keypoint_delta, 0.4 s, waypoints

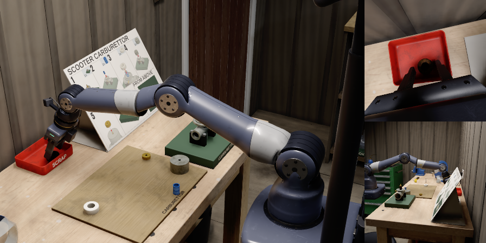R -411 979 1529, -39 91 16, 38 0 92, 54. Base. Camera 1017, 0 50 87, 100 0 0

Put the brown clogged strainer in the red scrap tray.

R499492500502501500502499500 B500500500
